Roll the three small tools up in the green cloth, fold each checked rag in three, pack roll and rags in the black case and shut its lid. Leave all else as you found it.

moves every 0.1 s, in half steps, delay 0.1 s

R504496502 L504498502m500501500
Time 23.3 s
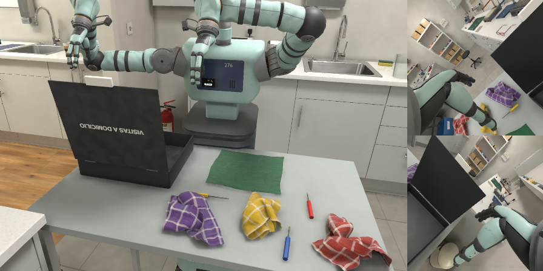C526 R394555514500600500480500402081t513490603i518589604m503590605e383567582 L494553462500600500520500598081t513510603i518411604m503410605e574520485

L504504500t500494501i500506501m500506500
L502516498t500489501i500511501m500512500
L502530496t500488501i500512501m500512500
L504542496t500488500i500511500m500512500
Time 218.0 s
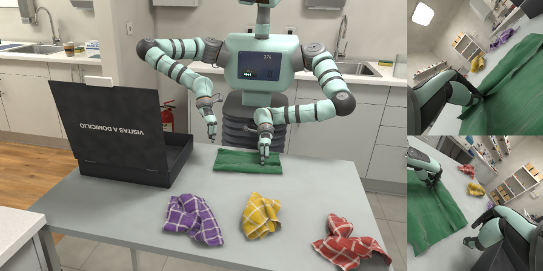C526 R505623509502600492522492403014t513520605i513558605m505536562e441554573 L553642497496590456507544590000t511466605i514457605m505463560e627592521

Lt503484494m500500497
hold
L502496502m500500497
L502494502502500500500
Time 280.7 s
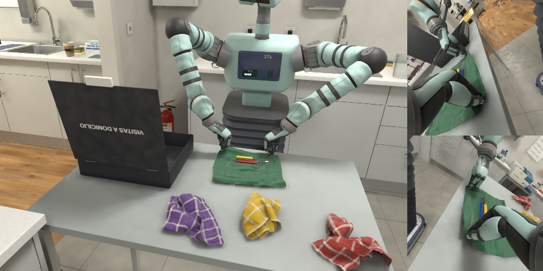C526 R518639520504598517585506448000t513533606i514544606m505538553e474531551 L564643517500600501599500514000t513469606i515458605m506463556e642551519

R500496500 L498486498508500498500m500500498
R500494500502500500500 L498480496512500497500
R500492500506500498500e510502495 L496478494518500495500m500499498
R498492498508500498500e506502496 L495476486518498497500
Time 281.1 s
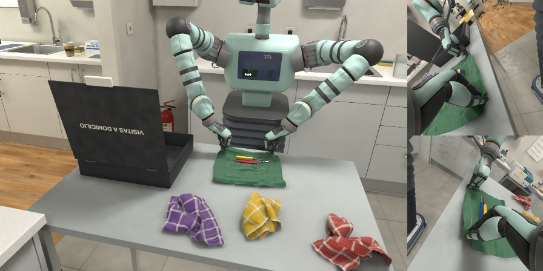C526 R519638520504598518585507448000t513533606i514544606m505538553e475531551 L564641517502600510599497514000t513469606i515458605m506463554e629537519

R498494496508500498500e508504494 L495476480518498497500e399438516
R498492492510500499500e508506492 L497478482518500495500e439474510
R501490490514500497500e510508493 L499482484520502493500e470496502
R501490488516500497500e513512491 L499486480520500495500e480508497
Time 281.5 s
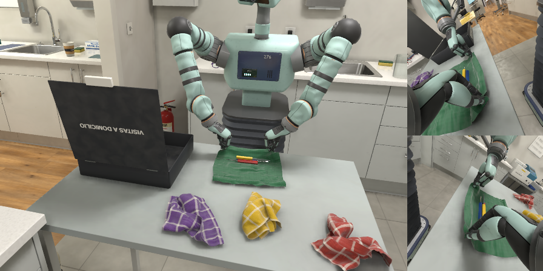C526 R518637518505596526585509448000t513533606i514544606m505538553e476531550 L563636513504597524599492513000t513469606i515458605m506462552e615529521

R499492488516500497500e513514489 L497488478518500495500e484514495
R499492488518500497500e513516489 L495488480518500495500e486518493
R499490488518500495500e513522485 L495488480520500495500e482522493
R497490486518500495500e511524487 L495488478520500497500e480524493
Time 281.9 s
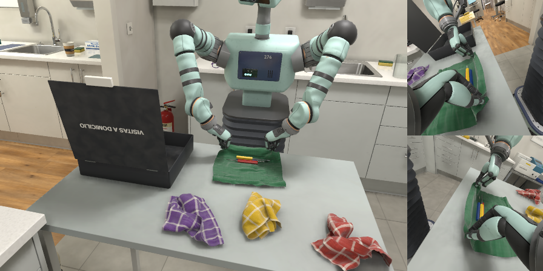C526 R518636515508592539586514450000t513533606i514544606m505538553e479534547 L563633508508592539598486512000t513469606i515458605m506462552e612532520

R497494484518500497500e509530486 L495494478518500497500e487532489
R499498482518500497500e505536488 L495498478518500495500e491540487
R499500482518500495500e505544486 L493502478520500495500e491548487
R499500484518500495500e505546486 L495504478518500497500e491556485
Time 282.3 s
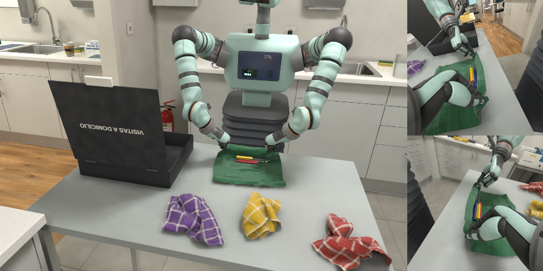C526 R517635512510585552586519453000t512533606i514543606m505538553e480541545 L561633503511584552598481509000t513469606i515458605m506462552e609540518

R497500486516500497500e505544488 L497502482516500499500e493550490
R499500490512500497500e505538490 L497502488512500499500e492542494
R500500494508500498500e502530494 L498500492508498498500e494532496
R498498498 L500500496504498498500e498524496
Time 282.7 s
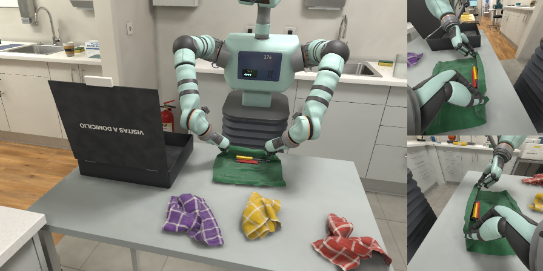C526 R517635509513578562587522455000t512533606i514543606m505538553e481548543 L561634499513578562598479506000t513469606i515458605m506462552e608548516

hold
R502498502500500500500
R502498502
L500496502
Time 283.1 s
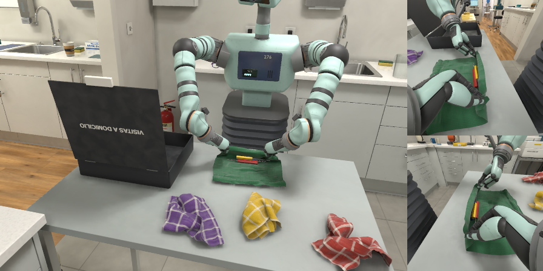C526 R517635508513577563587522455000t512533606i514543606m505538553e481549543 L561634498513577563597478507000t513469606i515458605m506462552e609548516

hold
hold
R500498500502500498500 L500498500502500500500
R498498498504500498500e496524498 L500500496504500500500e498526496
R498500496504500500500e496528498 L498502494504500498500e500532494
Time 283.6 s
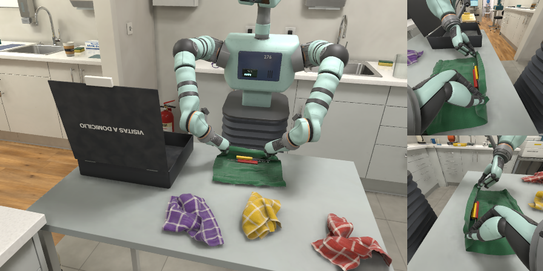C526 R517636508513576564587522456000t512533606i514543606m505538553e480551543 L560634498513576564597478506000t513469606i515458605m506462552e609550516

R498502494506500498500e502530496 L500504492506500498500e496536498
R498504492508500498500e506536494 L501506490508500498500e490544499
R498504492506500498500e508540494 L499508490508500498500e488546499
R496504492506500498500e508540496 L498506492506500498500e488546501
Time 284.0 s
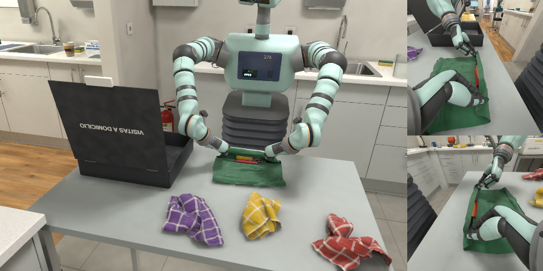C526 R516637506514572568587524457000t512533606i514543606m505538553e481557542 L560636495514572568597476505000t513469606i515458605m506462552e607558515

R498504494506500498500e510542497 L500508492506500498500e488548503
R498508496506500498500e512542497 L500510494506500498500e486550503
R498508498506500498500e510540497 L500510496e488546505
R498506498504502500500e508534500 L500506496504500500500e488542505
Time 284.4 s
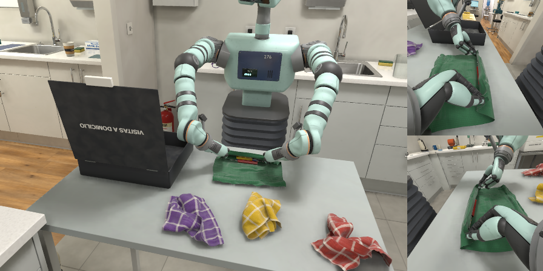C526 R515639504515569571587525458000t512533606i514543606m505538553e482565542 L560638493515569571597475504000t513469606i515458605m506462552e606566516

R500502500502502500500e508528500 L500504500e488536505
R502502502502500500500e508526500 L500502502502500500500e492532506
L502500502
R500498504
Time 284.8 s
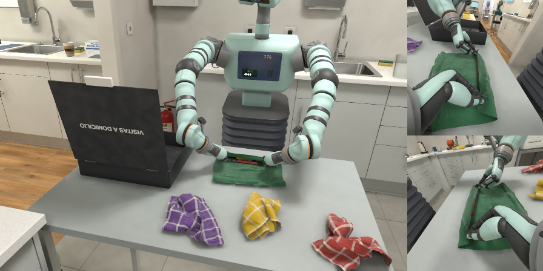C526 R515640503515567573587526458000t512533606i514543606m505538553e483568542 L560639492515567573597475503000t513469606i515458605m506462552e604572517

hold
hold
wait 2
L502494506
L504494508
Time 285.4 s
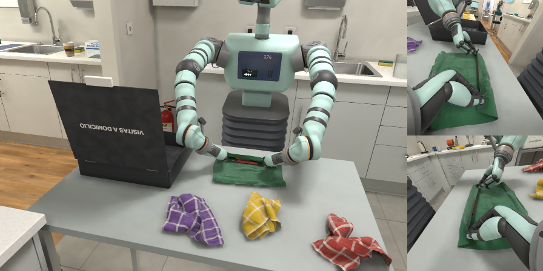C526 R515640503515567573587526458000t512533606i514543606m505538553e483568542 L560640491515567573597475503000t513469606i515458605m506462552e604572517

hold
R502496506
hold
R502496504
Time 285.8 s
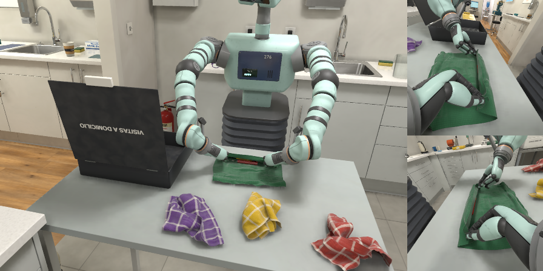C526 R515640503515567572587526458000t512533606i514543606m505538553e483568542 L560639492515567573597475503000t513469606i515458605m506462552e605571516

hold
R502498504 L502498504
R500500504 L502502504
R500502504e500520502 L502504506
R502502504e500522502 L500504506e498522504
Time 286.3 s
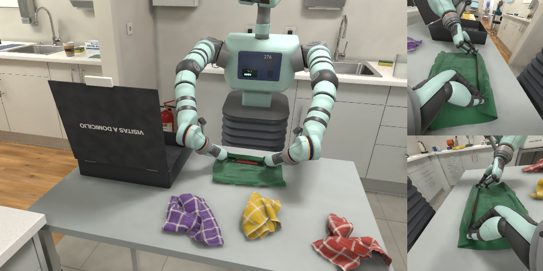C526 R515640503515567573587526458000t512533606i514543606m505538553e482569542 L560640492515567573597475503000t513469606i515458605m506462552e604572517

R500502504e502520502 L500502504e500522504
Re504518500 L504502504e498518504
R502498504 Le496512502
hold
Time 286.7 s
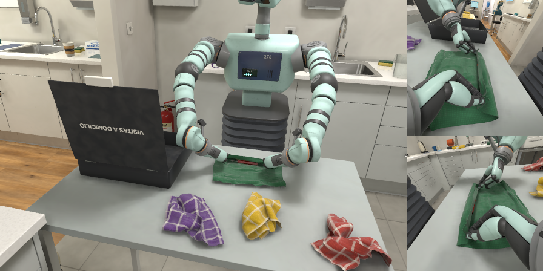C526 R515641503515567573587526458000t512533606i514543606m505538553e482571542 L560642492515567573597475503000t513469606i515458605m506462552e605574517

hold
hold
hold
hold
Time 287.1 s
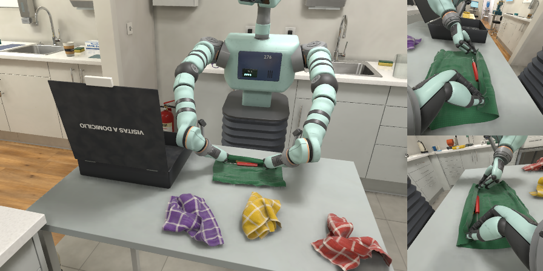C526 R515642503515567572587526458000t512533606i514543606m505538553e482571542 L560642492515567573597475503000t513469606i515458605m506462552e605574517

hold
Rt502518494i503484493 Lt501483494i502514494m500500501
Rt501506497i501496498m500499504 Lt500494497i500502498m500501504
Rt500492499i499510500m500498507 Lt500507499i499489500m500499506
Rt500487499i499515500m500500505 Lt500512499i498485500m500501508
Rt500486499i498516500m500501504 Lt500513500i498484500m500501506
Rt500492500i499508500m500501503 Lt500507500i499492500
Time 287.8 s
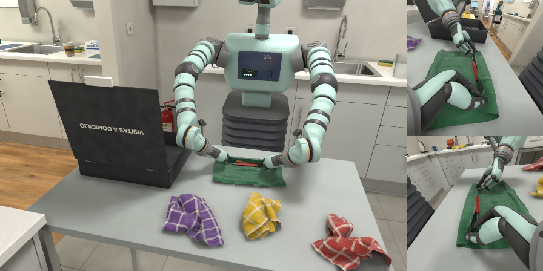C526 R515642503515567572587526458008t512525605i513554606m505537559e482571542 L560642492515567573597475503008t513476605i513446605m506463560e605574517

Rt500497500m500500502
hold
Rm500500501 L502496506498500500500
R502496504496500500500 L502494506496500500500
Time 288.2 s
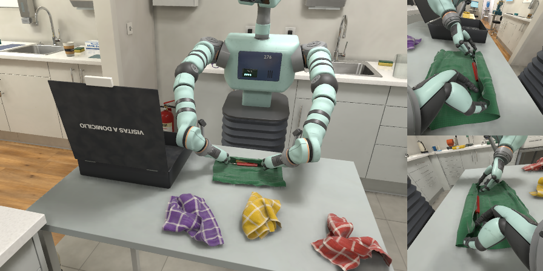C526 R515642503515567572587526458016t512520605i513559605m505537561e482571542 L560642492515567572597475503015t513480605i513441605m506464562e605574517

R502494504494500502500 L502494504494500502500
R500492504492500502500 L500494504494500502500
R500492500492500502500 L500490502494500502500
R498490496494500502500 L500486496492500502500
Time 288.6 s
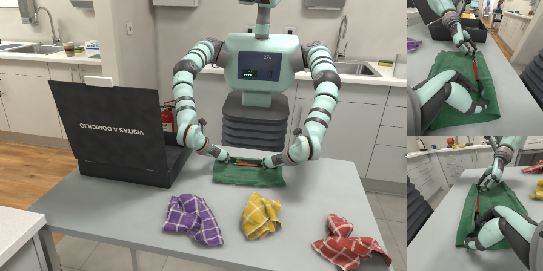C526 R515641503515571569587524457016t513520605i513559605m505537562e480568543 L560641492515570570597476504015t513480605i513441605m506464562e607570516

R498484492494500502500 L500484492492500502500
R499480490494500502500 L499482490494500502500
R498482492494500502500 L498484492496500500500
hold
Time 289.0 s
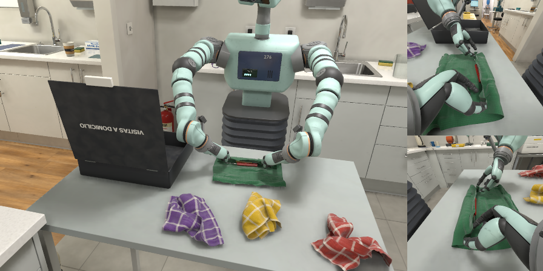C526 R515638500514574566587523456016t513520605i513559605m505537562e479565543 L559639489514574566597477505015t513480605i513441605m506464562e607568516

L500494504498500500500
hold
hold
R500494498496500500500 L502494500498500502500
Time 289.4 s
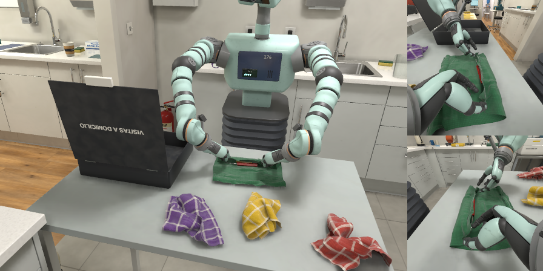C526 R515638500513575565587523456016t513520605i513559605m505537562e479565543 L559638488514575565597477506015t513480605i513441605m506464562e608568516

R498490494494500502500 L502490496494500502500
R497484490490500503500 L502484494488500501500
R497480484484500503500 L503480490484500503500
R497476480480500503500 L503476484482500505500
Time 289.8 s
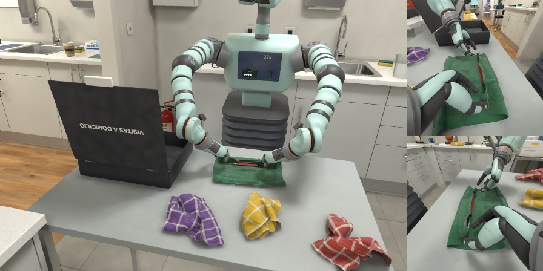C526 R514636497512579560586521454016t513520605i513559605m505537562e478562543 L559636486513579560597479507015t513480605i513441605m506464562e610563515

R495476476478500505500 L503476482480500505500
R494480472478500507500 L501480480476500505500
R494488474478500505500 L501486478476500505500
R494492474476500505500 L501492478478500505500
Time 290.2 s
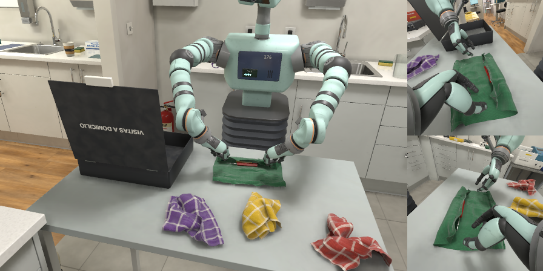C526 R513633490509588547586517452016t513520605i513559605m505537562e477558543 L559633481510588546598484510015t513480605i513441605m506464562e614557515

R496494474476500505500 L503496480478500507500
R495496476478500505500 L503496480476500507500
R495498476476500505500 L501496480476500505500
R494498474476500505500 L501496480476500505500
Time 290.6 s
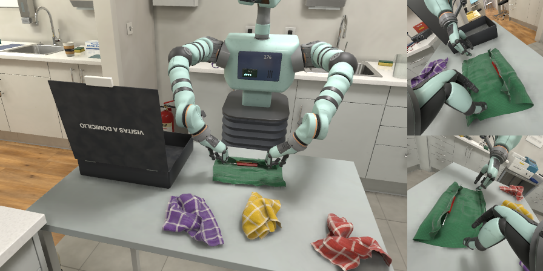C526 R511632483506595530586511449016t512520605i513559605m505537562e475556544 L559633475506595530599490512015t513480605i513441605m506464562e618554515

R493498476478500505500 L501498480478500505500
R495498480480500505500 L503498482480498505500
R497496482482500505500 L503496488484500503500
R499496488488500503500 L500496492488500503500
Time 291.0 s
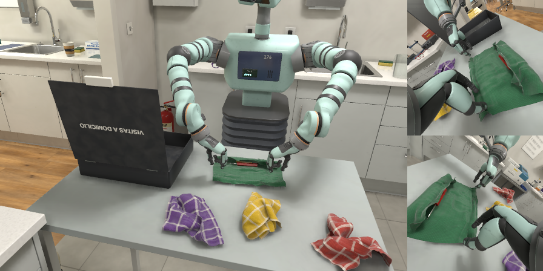C526 R510633476503599514585505448016t512520605i513559605m505537562e474556545 L560633469503599514599495514015t513480605i513441605m506464562e621553515

R498498494492500502500 L500498494490500501500
L502498498
R500496502
hold
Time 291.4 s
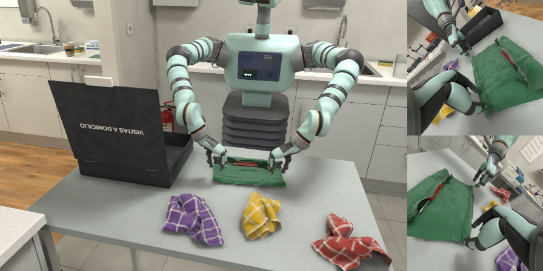C526 R509633474502600509585503448016t512520605i513559605m505537562e474556545 L560633468502600508599497514015t513480605i513441605m506464562e622553515

hold
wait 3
L498498502
hold
hold
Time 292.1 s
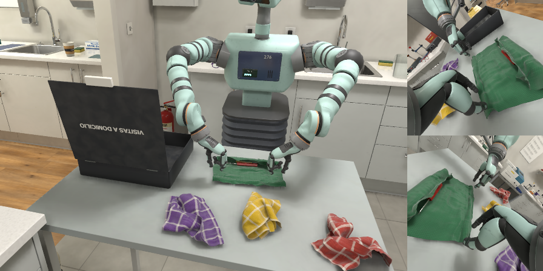C526 R509633474502600509585503448016t512520605i513559605m505537562e474556545 L559633467502600508599497514015t513480605i513441605m506464562e621553515

L502496502
hold
R502498502498500500500
R502500502498498500500 L500500502498502502500
R502502500498496500500 L500502502
R504504498496494500500 L502504500496504502500
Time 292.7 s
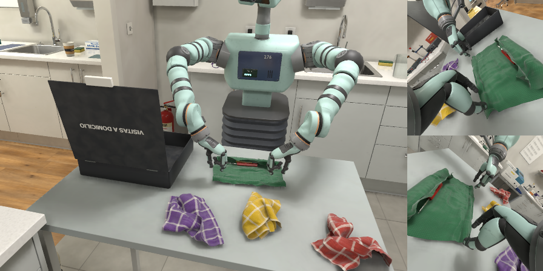C526 R509634474502600508586503449016t512520605i513559605m505537562e474557544 L559634467502600508599497513015t513480605i513441605m506464562e622554515

R504506496494490502500 L500508498494506502500
R504510494494488502500 L500510498494506502500
R504512492494488500500 L500510500494508502500
R506510494494488500500 L500510498494508502500
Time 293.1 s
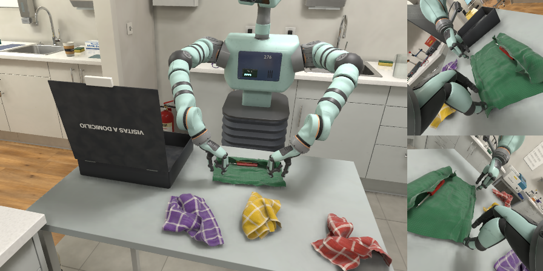C526 R510636472501600504590501457016t512520605i513559605m505537562e477562543 L559636466501600503600499508015t513480605i513441605m506464562e622557515

R504510496494490502500 L500512498496506502500
R504512496494492502500 L500512500496504500500
R502514500496494500500 L500512502496504500500
R502514502 L500514504
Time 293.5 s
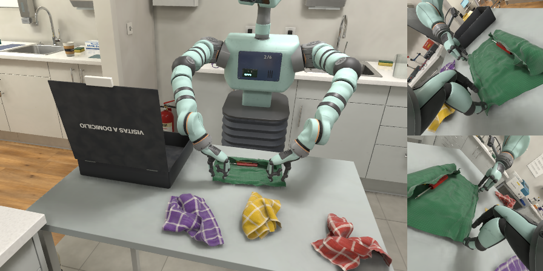C526 R511640470500600500593500463016t512520605i513559605m505537562e480566543 L559640465500600500600500504015t513480605i513441605m506464562e621560514

R500512502 L500514504
R500510504 L500510502
R502506504 L500508502
R502504504 L502506504
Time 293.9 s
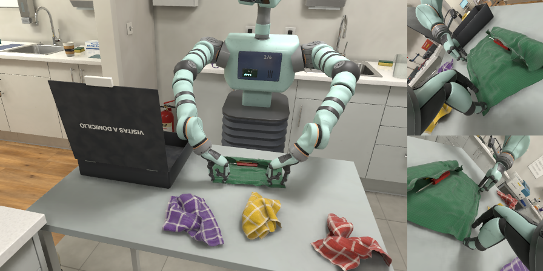C526 R511643470500600500593500463016t512520605i513559605m505537562e481569542 L559643465500600500600500504015t513480605i513441605m506464562e620563514

R500502506
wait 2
Ri500499500
hold
R502498504t500506500i500494500 L498500502t500494500i500504500
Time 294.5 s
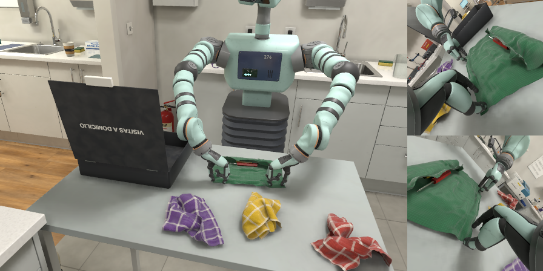C526 R511643470500600500593500463016t512520605i512559605m505537562e481570542 L559643465500600500600500504015t513480604i513441605m506464562e620563514

R504498502 L496498502
R504498502i500494500 L496498504i500504500
R504498502t500505500i501494500 L496498502t500495500i500505500
R506498502t500505500i501493500 L496498502t500496500i500505500
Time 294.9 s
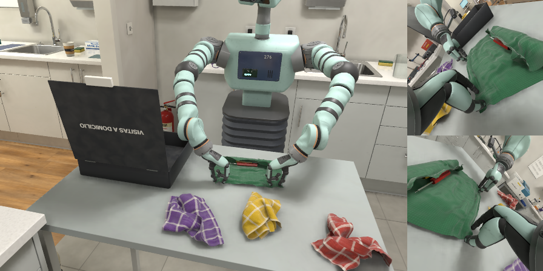C526 R512643469500600500593500463007t513526605i513553606m505537562e482570542 L558643465500600500600500504007t513474605i513446605m506464562e619563514

R506498502t500505500i501493500 L496498504t500495500i500505500
R504498502t500505500i501492500 L496500502t500495500i501505500
R504498502t500506500i501492499 L496500502t500495500i501505500
R504498502t500506499i501492498 L496498504t500495500i501505500
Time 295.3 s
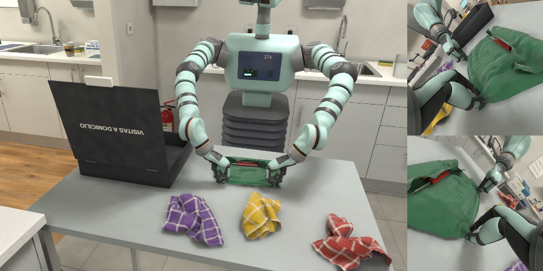C526 R513643469500600500593500463000t513532605i514546606m505537562e483571542 L557643465500600500600500504000t513469605i513452606m506464562e618563514

R506498502t500506500i501493498 L496500504t500494500i500506500
Rt500507499 L496500502t500494500i500505500
Rt501508497i501493497 Li501506499
Rt502514495i503486495m500499498 Lt500498499i501508498
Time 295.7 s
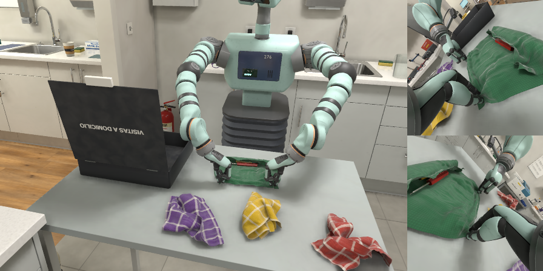C526 R514643469500600500593500463000t512533606i514544606m505537562e484571542 L556643465500600500600500504000t512467606i514454606m506464562e618564514

Rt502519492i503481492m500500497 Lt501490497i502509497
Lt502484495i503514495m500500498
Rm500500497 Lt502479492i503518492m500500497
Rt505516494i500485493
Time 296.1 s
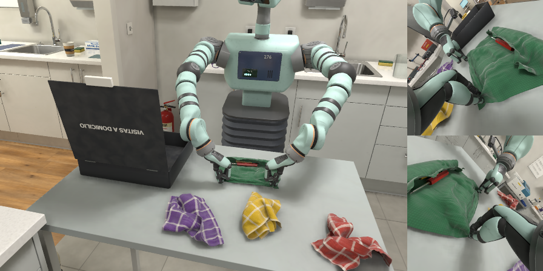C526 R514643469500600500593500463000t508537604i516540605m505537559e484571542 L556643465500600500600500504000t514467606i517456606m506464560e618564514

Rm500500497 Lm500500497
hold
Rm500500498 Lm500500497
Rt508516495i502486493m500500498
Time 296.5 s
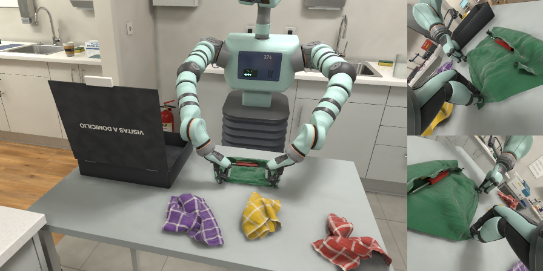C526 R514643469500600500593500463000t506538603i516538604m505537556e484571542 L556643465500600500600500504000t512466606i515455606m506463557e618564514

Rm500500498 Lm500500497
Rm500500498
Rm500501498 Lm500500498
Lm500499498
hold
R500496504 L502498502
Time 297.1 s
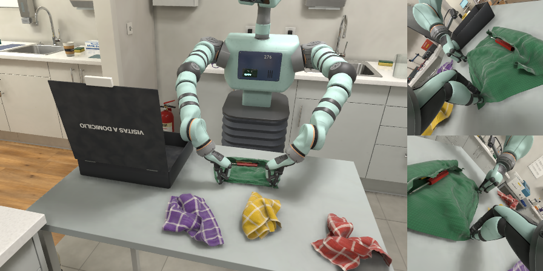C526 R514643469500600500593500463000t505538604i515538604m505538553e484571542 L556643465500600500600500504000t512466606i515455606m506463553e618564514

R500494504498500502500 L502496504498500500500
R500490506 L502494504
R500486508496500500500 L502490504496500502500
R500484508494500500500 L502484506494500502500
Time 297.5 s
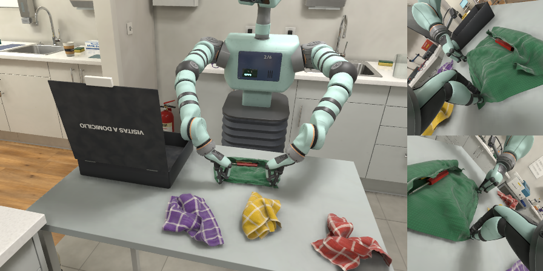C526 R514642469500600498593500463000t505538604i515538604m505538553e481568542 L556643465500600498600501503000t512466605i515455606m506462553e619562514

R500482508494500502500 L502482506494500502500
R500482508494500502500 L502482506494500502500
R498482508494500502500 L502480506494500502500
R500482508494500502500 L502482506494500502500
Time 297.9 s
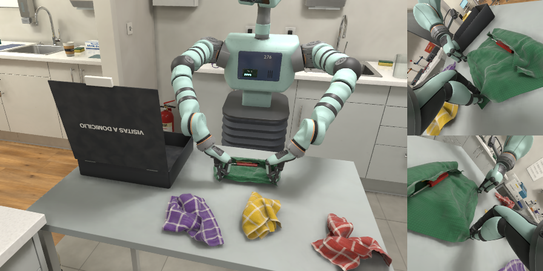C526 R513639470498600493593499463000t505538604i515538604m505538553e477563543 L556639466498600493600502504000t512466605i515455606m506462553e622558515

R500484508494500502500 L502486506494500500500
R500486506 L504486504496500500500
R500488506498500500500
L502494504498500500500
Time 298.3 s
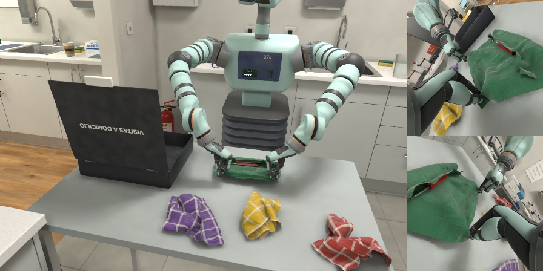C526 R513637470498599490593498463000t504538604i515538604m505538553e475560544 L557637466498600490600502503000t512466605i515455606m506462553e623556515

hold
hold
R498492506498500502500 L502492504498500502500
R497486510494500502500 L504488506496500502500
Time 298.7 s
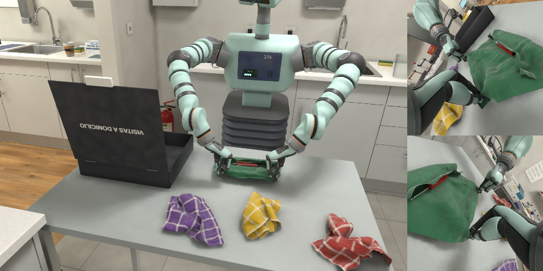C526 R513636470497599489593498463000t504538604i515538604m505538553e474559544 L557636466497599489600503503000t512466605i515455606m506462553e624555515

R497480512492498502500 L506484508494500502500
R497476514490498501500 L505480510490500501500
R497472518488500503500 L505478512486500501500
R497466520486500503500 L507474514486500503500
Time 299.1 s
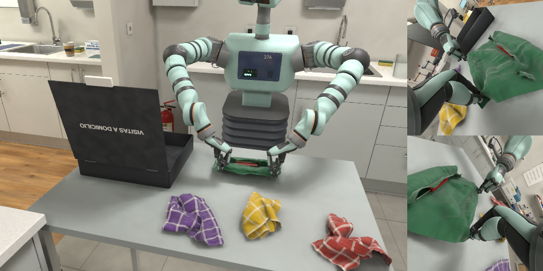C526 R513631473496598481593497463000t504538604i515538604m505538553e469553547 L557633468496598481600504503000t512465605i515454606m506462553e628550516

R497466522486500503500 L509472517486500503500
R497466524484500503500 L509474519484500503500
R496468528484500505500t510516495 L511476521484500503500
R498472530484500505500 L511476523484500503500
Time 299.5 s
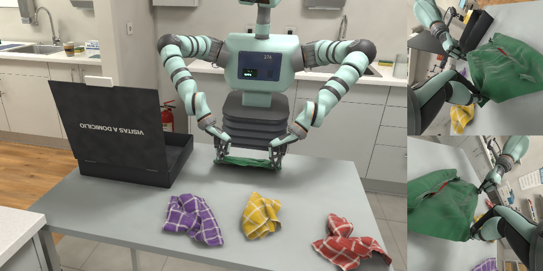C526 R513625477494595469593494464000t504538604i515539604m505538553e464544552 L558627471493595470600508502000t512464605i515453607m506462553e632543518

R498474530484500503500 L511478525482500503500
R498474532484500503500 L511480525482498503500
R498476534482500505500 L511480525484498503500
R498478534484500505500 L512480527484500503500
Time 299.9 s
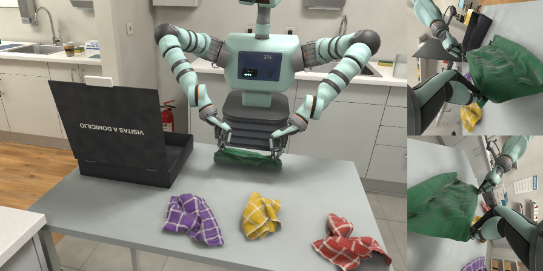C526 R513619483492590457593492465000t504538604i515539604m505539553e462535556 L560623476490590457599511502000t512462604i514451607m506462553e634536520

R498480534484500505500 L512484527482500503500
R500482536484500505500 L512486529484500501500
R500486536486500505500 L512488529486500501500
R500488538486500505500 L512492531486498501500
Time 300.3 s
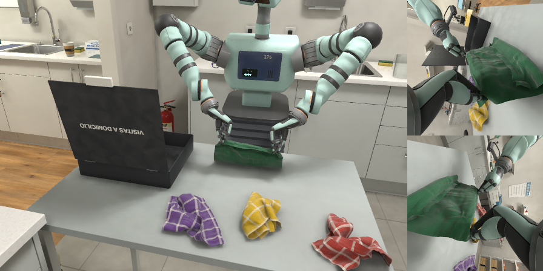C526 R514616490489583446593490466000t504538604i515539604m505539553e463528559 L561620482488584447599514499000t512461604i514450607m506462553e636531522

R502488538486500503500 L512492531484498503500
R502490538488500503500 L512492531486500503500
R502492534488500503500e492496508 L510494527488500501500e516508503
R500494528490500503500e488504507 L509496523490500499500e516510501
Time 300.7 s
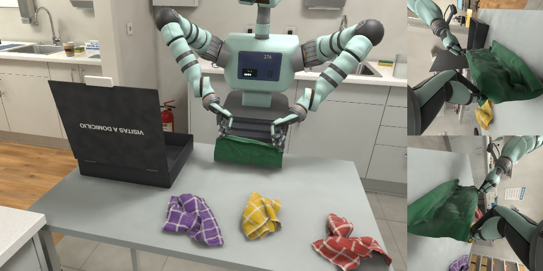C526 R515613498488577437594488467000t504538604i515540604m505539553e463524561 L563618488486577438599516498000t512461604i514450607m506462553e638530523

R499496522494500504500e488506505 L509496517492498500500e514514501
R497496516496500502500e490506505 L507496510494498500500
R497496510e496504502 L506498506
Re498504500 L504500502498500500500
